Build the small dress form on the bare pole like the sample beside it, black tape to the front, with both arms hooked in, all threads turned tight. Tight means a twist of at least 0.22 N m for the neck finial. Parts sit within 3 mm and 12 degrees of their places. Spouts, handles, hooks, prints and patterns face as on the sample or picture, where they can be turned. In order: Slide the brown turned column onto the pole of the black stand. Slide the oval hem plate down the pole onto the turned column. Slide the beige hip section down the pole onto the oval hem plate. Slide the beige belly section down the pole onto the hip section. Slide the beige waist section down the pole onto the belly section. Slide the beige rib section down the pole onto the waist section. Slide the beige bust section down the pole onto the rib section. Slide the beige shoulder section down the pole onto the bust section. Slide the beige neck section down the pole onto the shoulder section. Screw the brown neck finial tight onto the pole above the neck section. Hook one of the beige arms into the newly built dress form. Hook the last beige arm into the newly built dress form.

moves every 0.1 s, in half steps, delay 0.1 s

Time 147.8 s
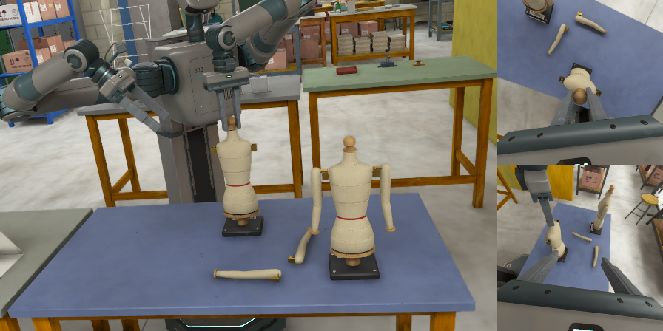C521 R435587566567574499498500400108e320570603 L479606600500600500405500469031e539521658

L500500506500650500500e519552479
L500500506500652500500
L500500506500652500500
L500500506500652500500
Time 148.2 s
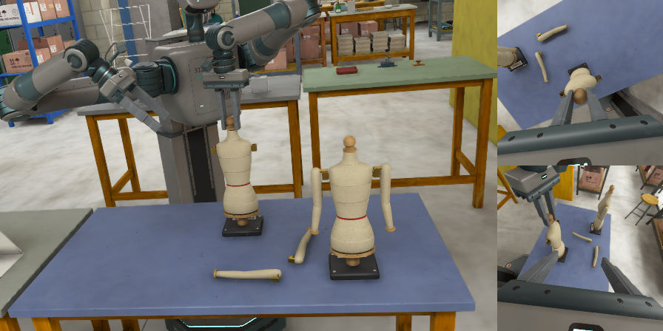C521 R435587566567574499498500400108e320569603 L479606600500600500412500548031e543529656

L500500506500646500500
L501500504500620500500
L501498504500592500500
L501498504500568500500
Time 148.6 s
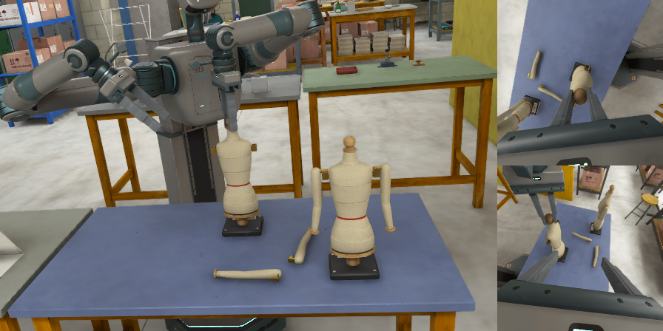C521 R435587566567574499498500400108e320569603 L479606600499600500468500595031e546536653

L501498504500556500500
L501498504500552500500
L501498504500550500500
L500498503500496500500
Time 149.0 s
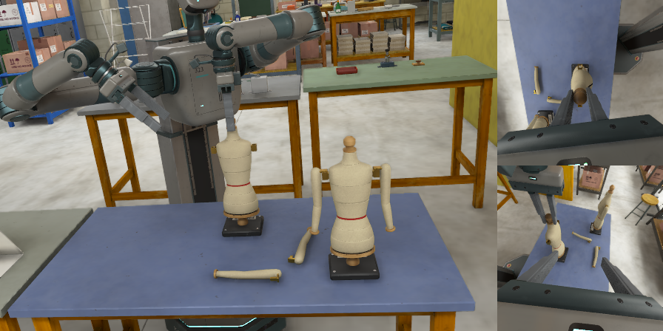C521 R435587566567574499498500400108e320569603 L478606600500600500499500600031e546539652

hold
hold
hold
hold
